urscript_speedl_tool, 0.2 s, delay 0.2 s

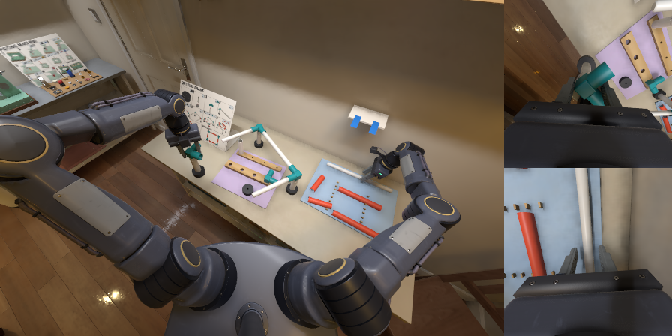R 582 727 478, -22 97 14, 54 0 84, 40. L -243 513 446, 0 100 0, 95 -1 31, 50. Base. Camera 775, 0 81 59, 100 0 0

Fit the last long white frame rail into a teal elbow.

speedl(in_tool([-0.003, 0.001, 0.023, 0.00, 0.00, 0.00]), a=5) # right
rq_move(163) # right
speedl(in_tool([0.000, 0.000, 0.000, 0.00, 0.00, 0.00]), a=5) # left
rq_move(162) # left
set_base([0.000, 0.000, 0.00])
